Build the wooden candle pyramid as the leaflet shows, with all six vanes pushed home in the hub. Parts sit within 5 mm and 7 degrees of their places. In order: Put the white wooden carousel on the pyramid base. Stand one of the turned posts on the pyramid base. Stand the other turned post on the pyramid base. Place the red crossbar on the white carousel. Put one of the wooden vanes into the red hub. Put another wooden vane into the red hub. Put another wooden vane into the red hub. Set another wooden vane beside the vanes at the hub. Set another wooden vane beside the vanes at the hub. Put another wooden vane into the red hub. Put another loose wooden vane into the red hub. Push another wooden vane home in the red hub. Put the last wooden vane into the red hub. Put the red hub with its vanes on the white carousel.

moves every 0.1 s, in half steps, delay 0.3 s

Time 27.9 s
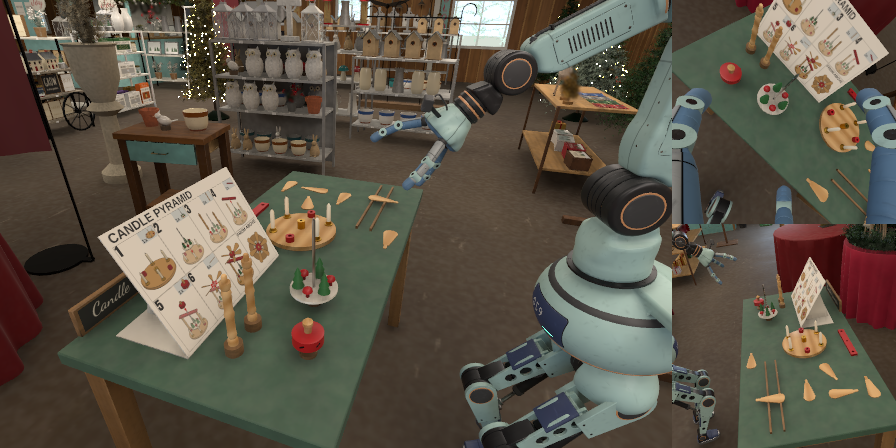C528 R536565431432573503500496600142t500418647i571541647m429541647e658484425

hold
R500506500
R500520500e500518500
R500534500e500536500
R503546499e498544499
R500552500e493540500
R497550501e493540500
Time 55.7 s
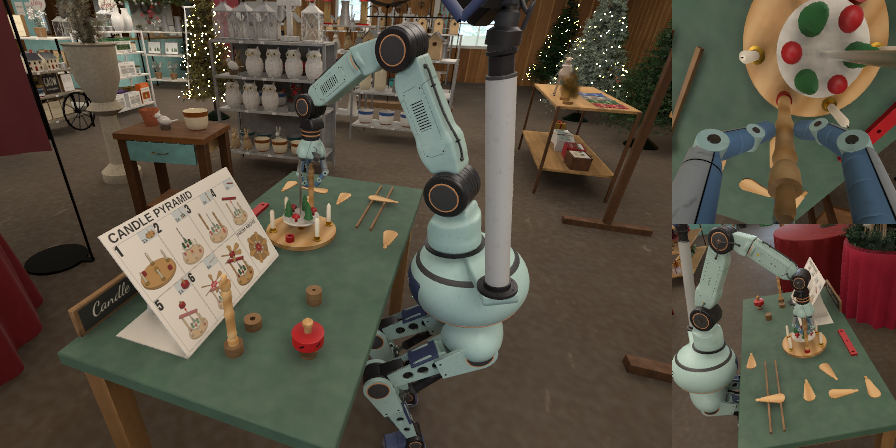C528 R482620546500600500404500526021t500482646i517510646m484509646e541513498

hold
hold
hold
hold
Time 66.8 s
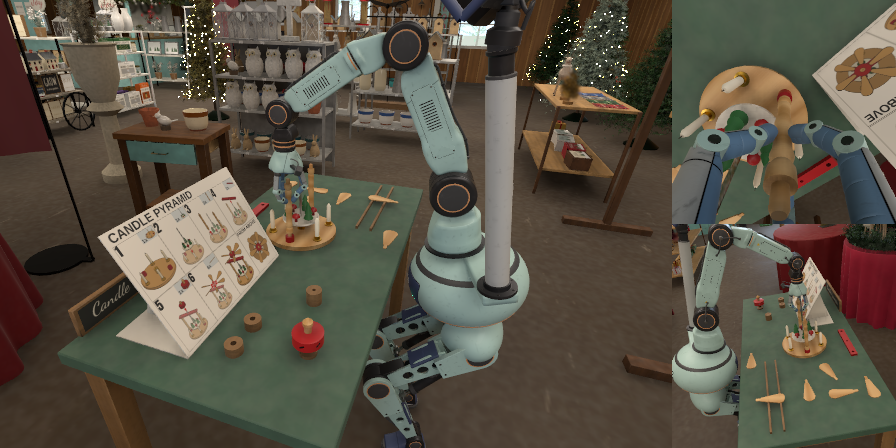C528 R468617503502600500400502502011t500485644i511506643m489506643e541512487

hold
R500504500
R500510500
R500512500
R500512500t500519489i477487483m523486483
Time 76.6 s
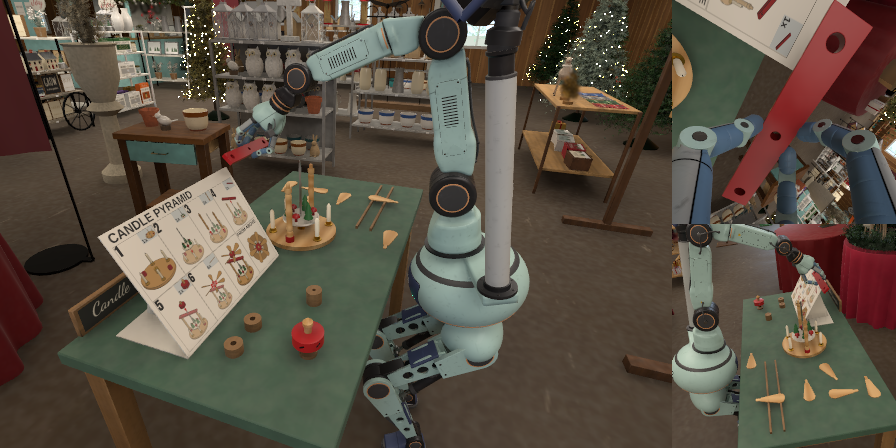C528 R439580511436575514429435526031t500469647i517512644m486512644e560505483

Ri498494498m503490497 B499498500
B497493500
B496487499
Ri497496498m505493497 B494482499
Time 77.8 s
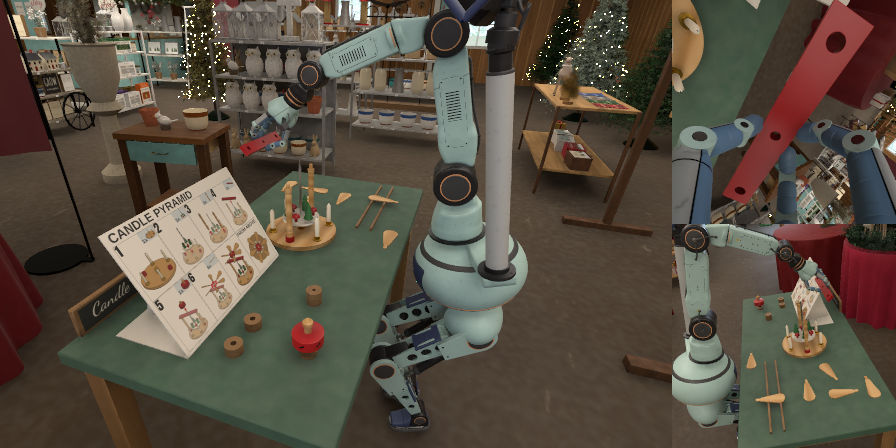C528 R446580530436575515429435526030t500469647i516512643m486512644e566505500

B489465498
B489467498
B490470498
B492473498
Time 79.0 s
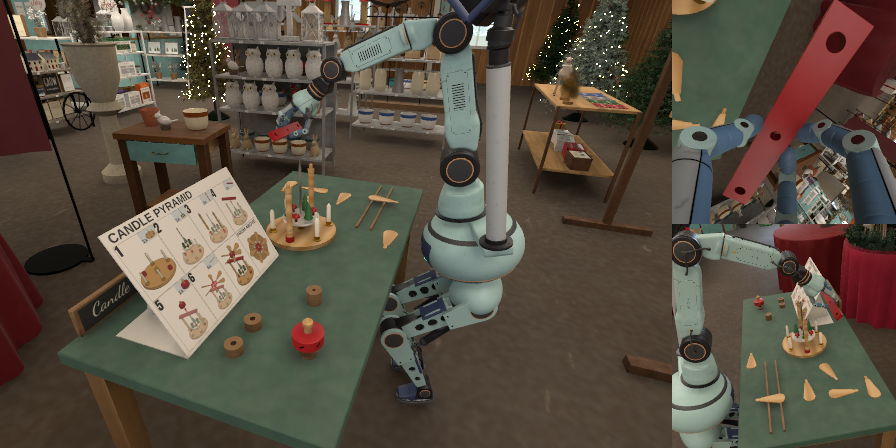C528 R461580567436575515429435528030t500469647i516512643m486512644e580505535

hold
hold
hold
R501500491497500493500
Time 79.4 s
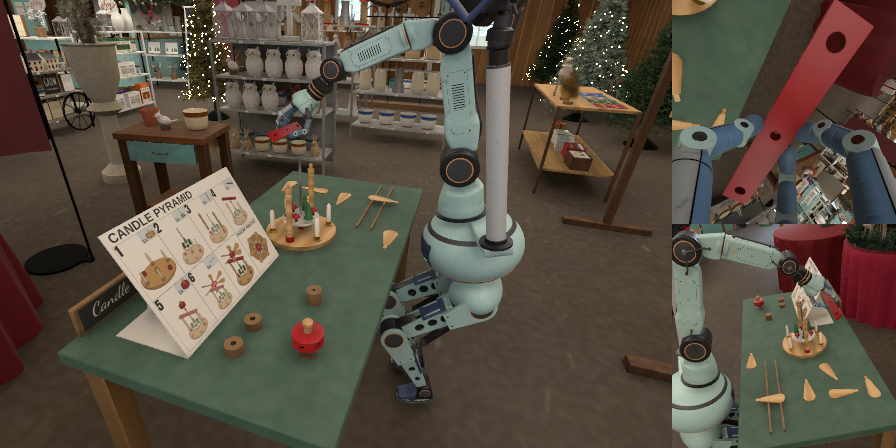C528 R460580567436575515429435527030t500469647i516512643m486512644e580505535

R504500479494500487500
R514502454492498483500
R522504428489496481500
R528502408487496487500
R530504400487496494500
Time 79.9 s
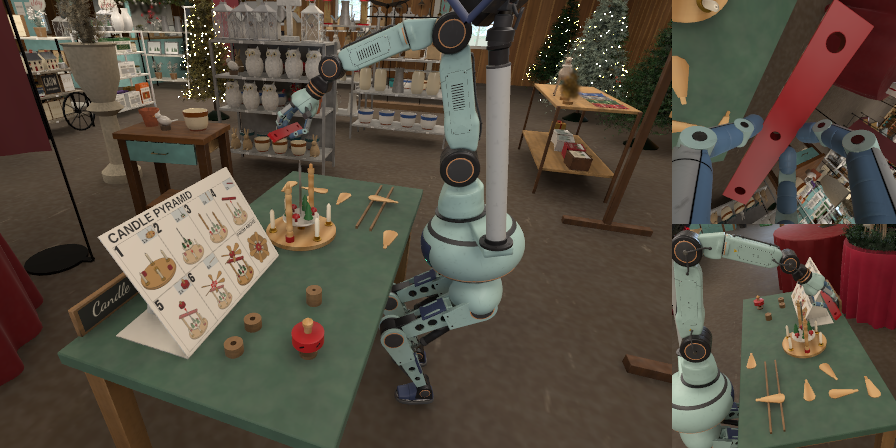C528 R461580565439578514427437528030t500469647i516512643m486512644e579505535

R531504403488496489500i498495499m504491497
R526504414489496481500
R516502436492498473500
R509502458494500465500
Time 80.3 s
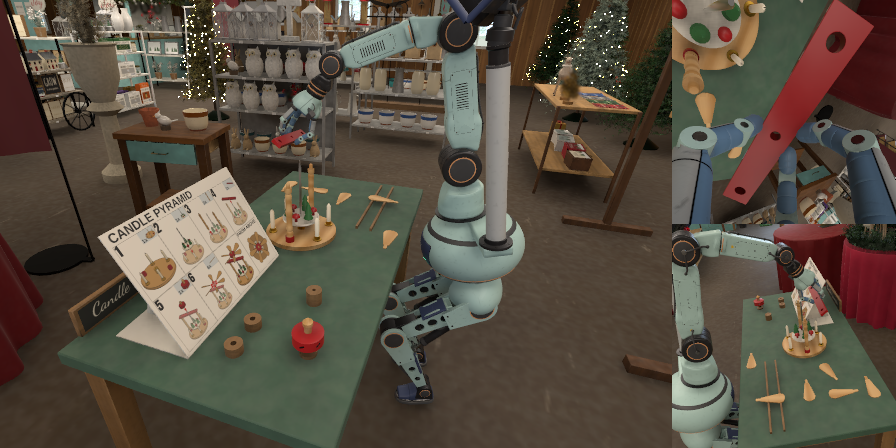C528 R466581549447585507420448531030t500469647i516512643m486512644e583504535

R506502470497500462500
R502502475497498462500
R502504479498498463500
R501506481498500463500
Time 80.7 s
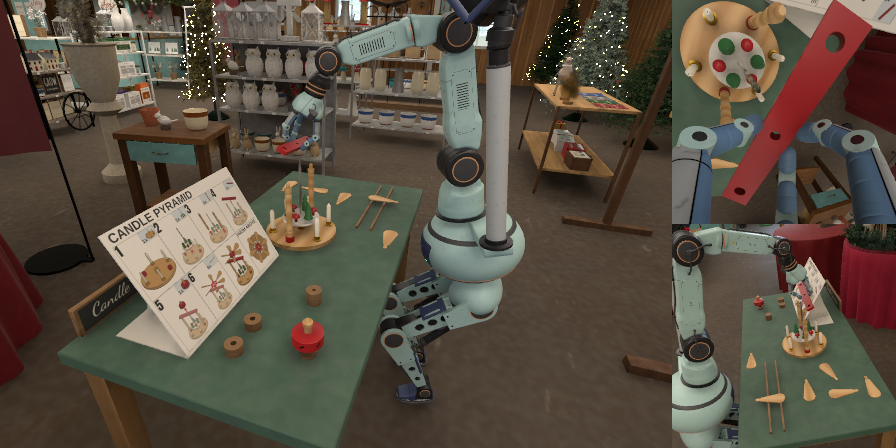C528 R472582531464593500412466533030t500469647i516512644m486512644e579505535

R501510484499500468500
R499518490498500477500
R501524496499500487500
R500526500
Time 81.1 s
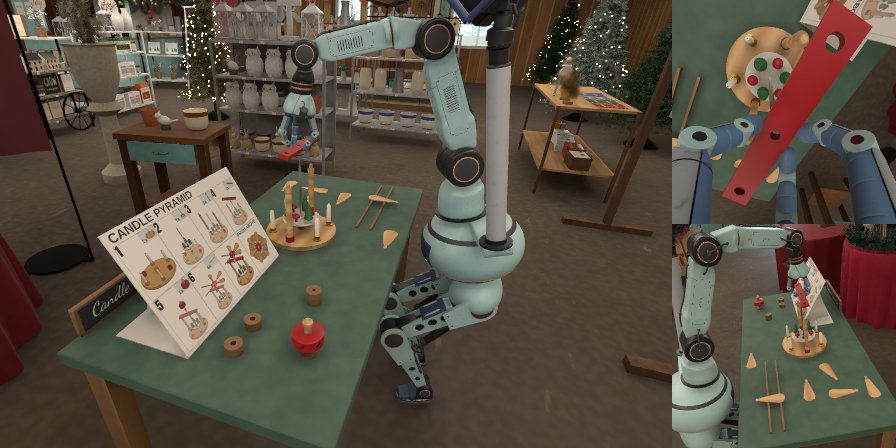C528 R473582526492600499406493532030t500469647i516512644m486512644e564510534

R502518501
hold
R500500500
hold
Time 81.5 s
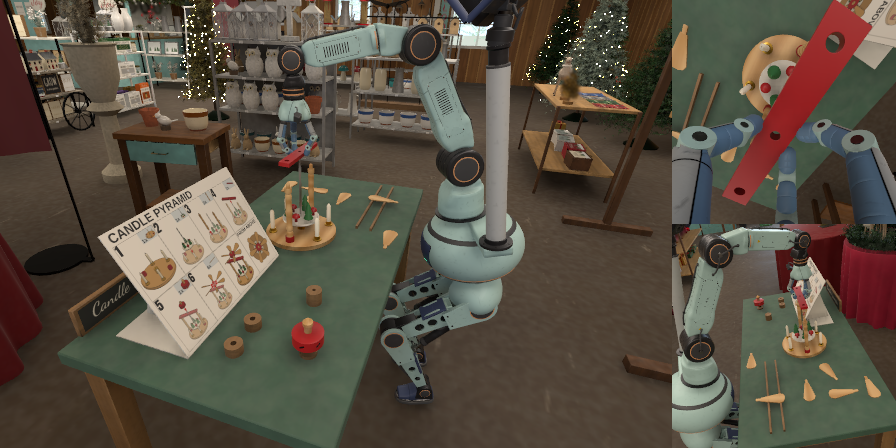C528 R473587525503600499405504532030t500469647i516512644m486512644e557513533

hold
R500502500
R500506500
R499508502498500499500
R499508502
R500508500
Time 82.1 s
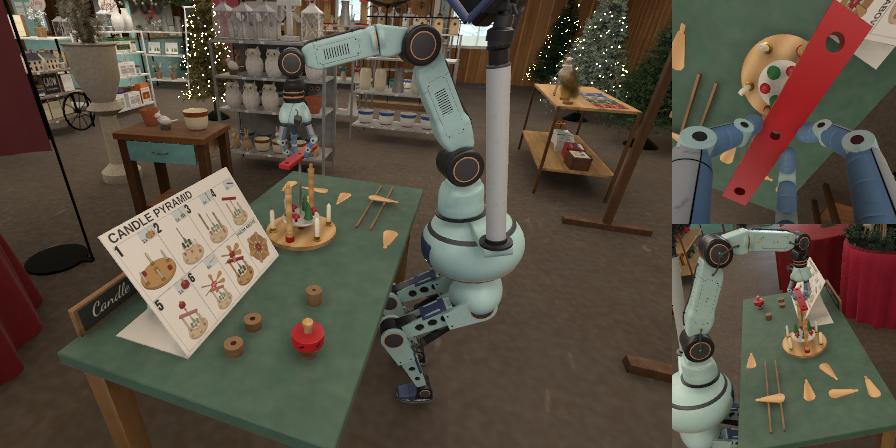C528 R473588525503600499405503532030t500469647i516512644m486512644e557513533

R501508498
R500508500
R500510500
R500514500
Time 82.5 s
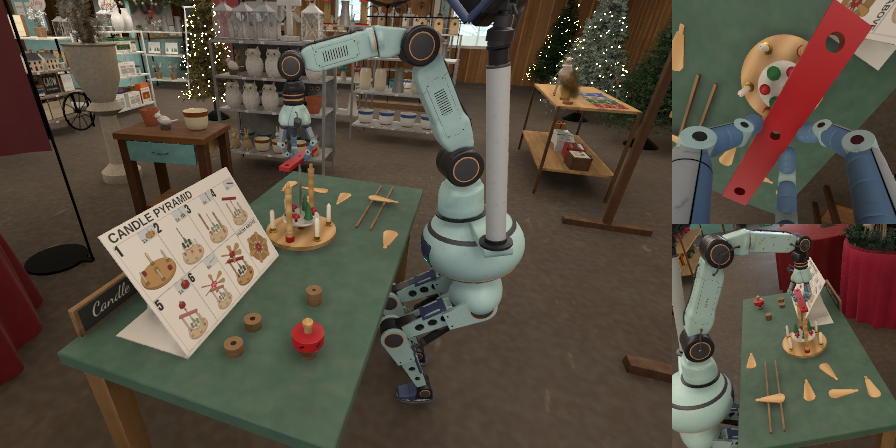C528 R473590525504600498405504532030t500469647i516512644m486512644e557514533

R500518500
R500526500
R500532500
R500526500
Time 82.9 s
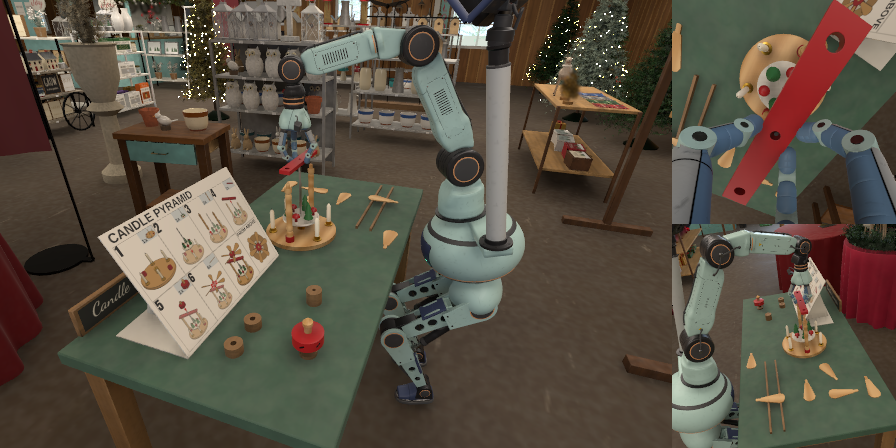C528 R473593525504600498405504532030t500469647i516512644m486512644e556514533

R500516500
R500510500
R500508500
R500508500
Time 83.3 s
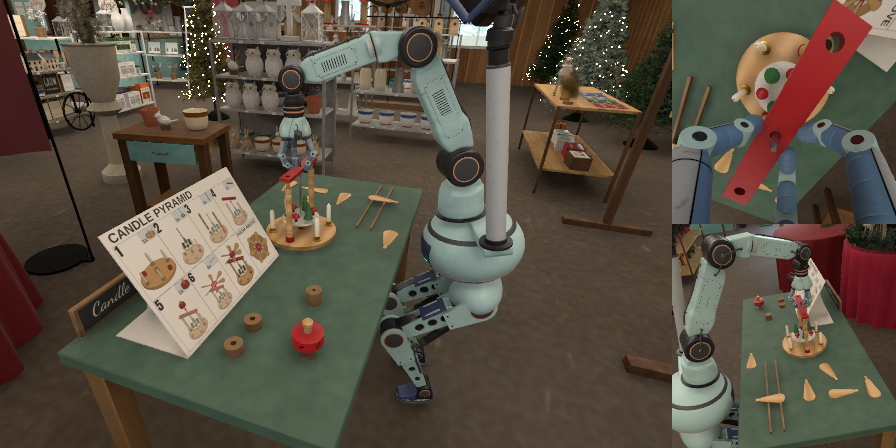C528 R473599525504600498405504532030t500469647i516512644m486512644e555514533

R500508500
R500508500m503490497
R500506500
R500504500
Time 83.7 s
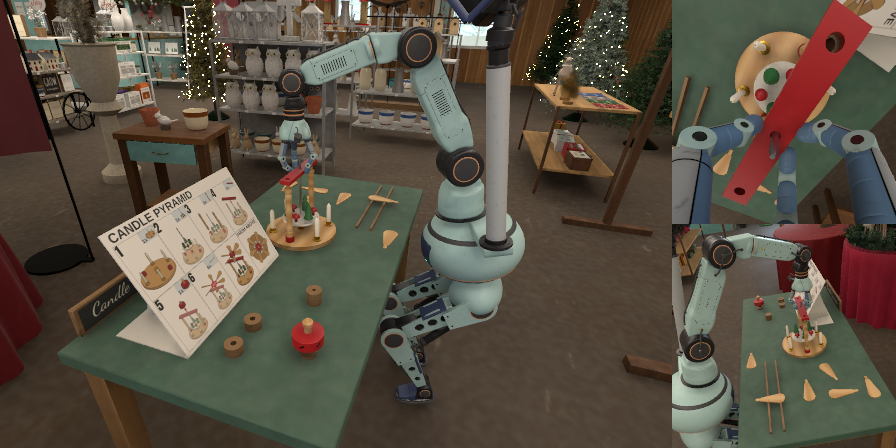C528 R473600525503600498405504532030t500469647i516512644m486512644e555515533

Rm505493497
hold
hold
R500504500
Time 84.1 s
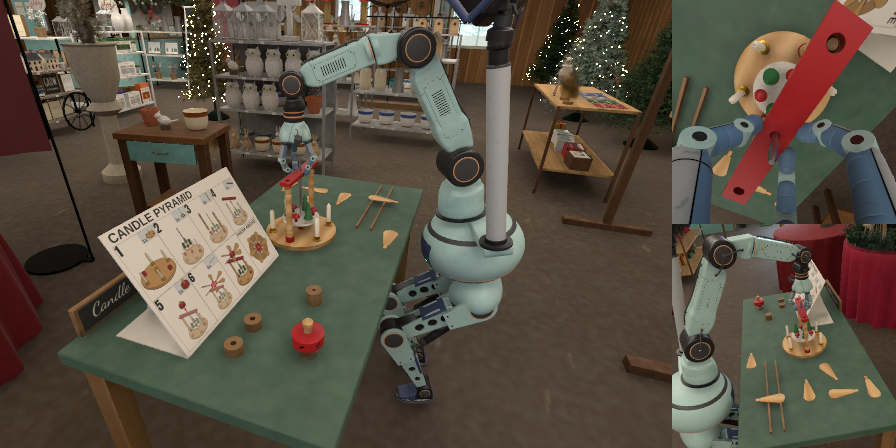C528 R473602525504600498405504532030t500469647i516512644m486512644e554515533

R500510500
R500512500
R500512500
hold
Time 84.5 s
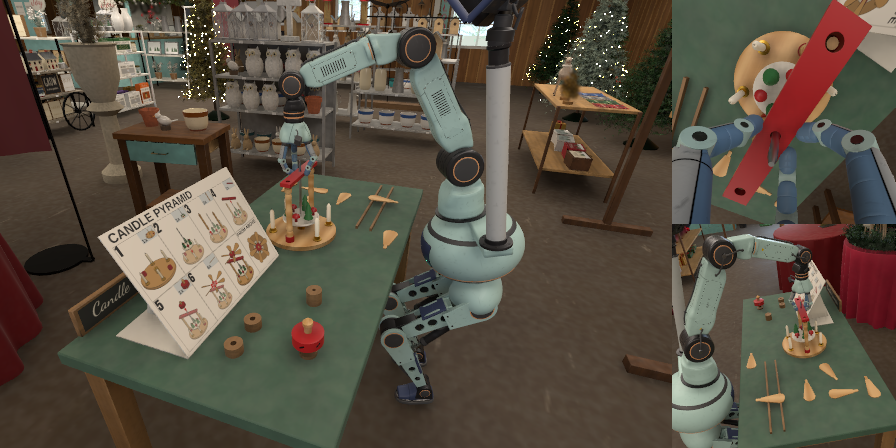C528 R473603525504600498405504532030t500469647i516512644m486512644e554515533

hold
hold
Rt500508498i500497500m502495499
Rt500496502i512504505m488503505
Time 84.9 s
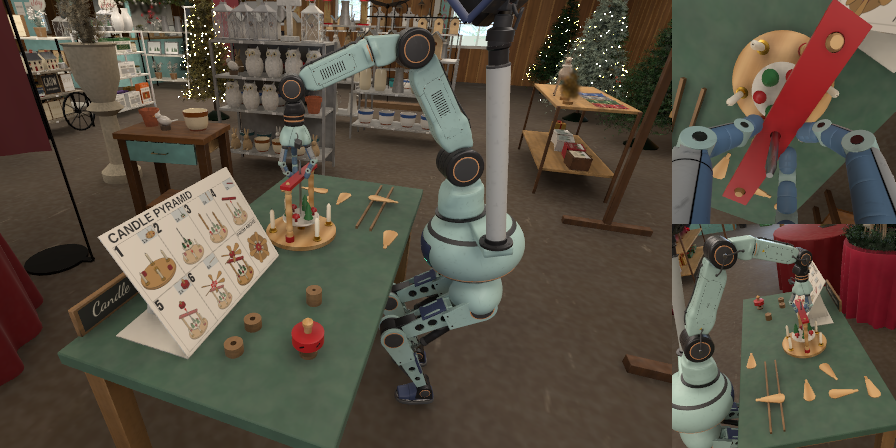C528 R473605525504600498405504532030t500469647i516512644m486512644e554515533

Rt500472505i533516508m469514508
Rt500458502i545524504m456522505
Rt500457497i538521499m454524498
Ri526515495m468517494
Rt500490497i515508496
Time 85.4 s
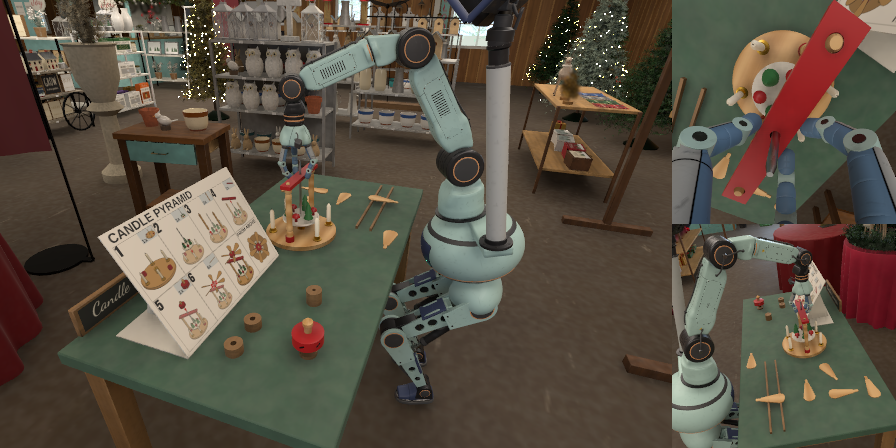C528 R473604525504600498405504532050t500462650i528517649m476516649e554515533

Rt500496498
Rt500497499
hold
Rt500499500
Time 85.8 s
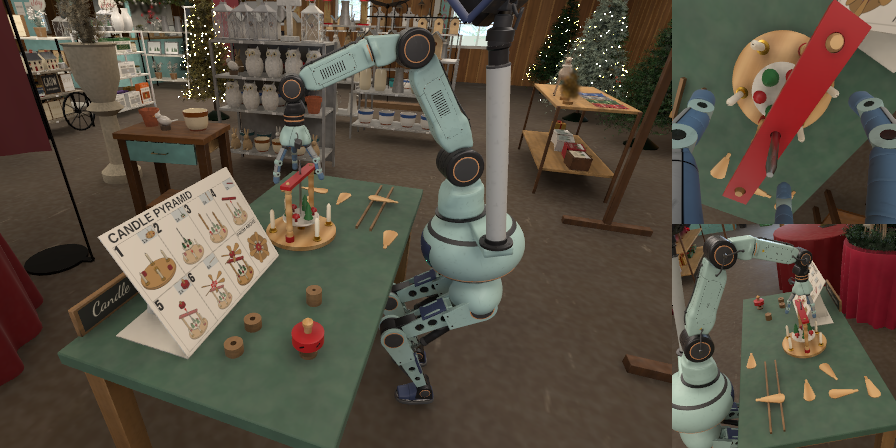C528 R473604525504600498405504532142t500420648i567539648m432539648e554515533

R500490500
R500470500
R500450500t500511500i491495500m510495500
R500438500t500512500i490494500m511494500
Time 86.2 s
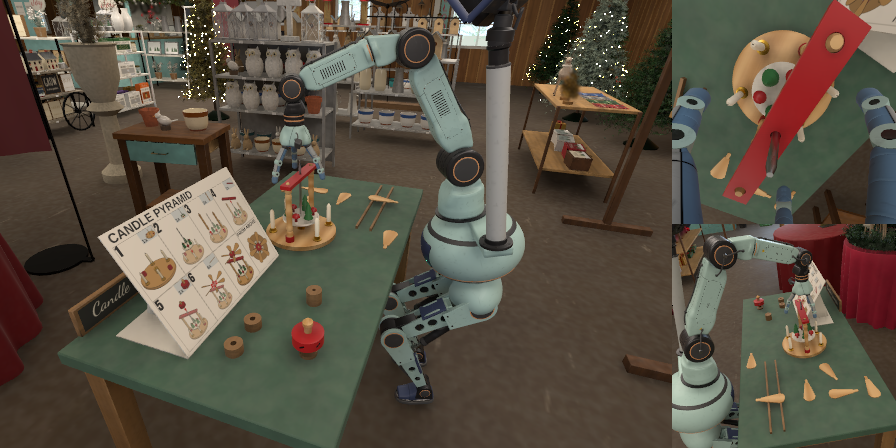C528 R473604525504600498405504532142t500417647i571541647m429540647e554515533

R499440509499496504500t500511499i491495499m510494499
R497454529501488510500t500508500i492496499m509495500
R494474549502480516500t500506500i491495499m510494500
R492496562504476519500t500505500i490495500m511494500
